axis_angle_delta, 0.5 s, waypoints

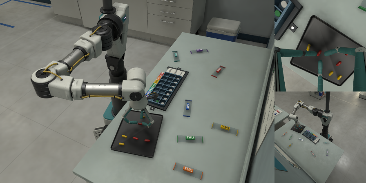R 316 -450 858, 0 1 -100, 6 -100 -1, 28, tips 0 -20 168, 17 10 167, -17 10 168. Base. Camera 588 -1121 1744, -28 68 -68, 95 32 -7

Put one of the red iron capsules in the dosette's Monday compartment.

position: -0.1 0.0 -2.7; rotation: -1.00 -0.06 -0.02 0.7; gripper: 2.8; thumb: 0.0 -0.1 0.0; index: 0.0 0.0 0.0; middle: 0.0 0.1 0.0
base: 0.0 0.0 0.0
